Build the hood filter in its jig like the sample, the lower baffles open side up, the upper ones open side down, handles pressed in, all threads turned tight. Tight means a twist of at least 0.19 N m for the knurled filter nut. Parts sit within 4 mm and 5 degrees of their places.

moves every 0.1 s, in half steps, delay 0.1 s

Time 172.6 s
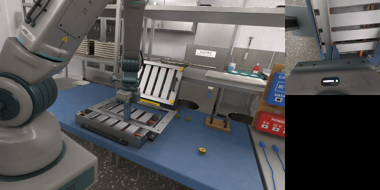C519 R493582398501600501545499589003e488456341

hold
R499498502504500498500
hold
hold
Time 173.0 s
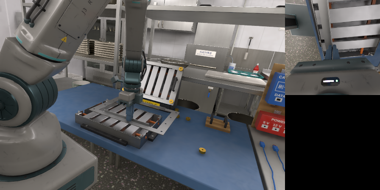C519 R495582397501600501545498589003e487456340

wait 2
R500498500
hold
R502500501
hold
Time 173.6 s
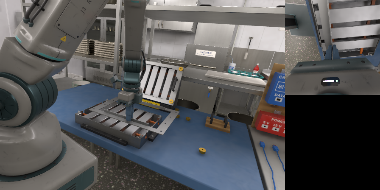C519 R495582397502600502545498589003e487456340

hold
hold
R483500501
R465504505502500501500
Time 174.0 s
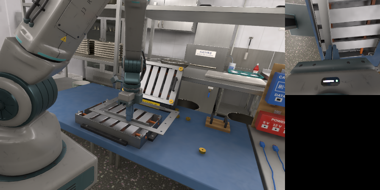C519 R495582397502600502545498589003e487456340

R445506507502498501500
R435506508
R439506506502498501500
R450506505
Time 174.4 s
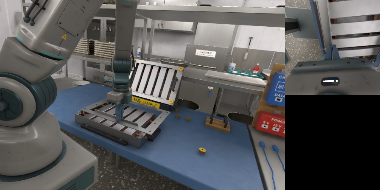C519 R483584398501600501544498590003e484454345

R469508505503500502500
R485508502
R495504501502500501500
hold
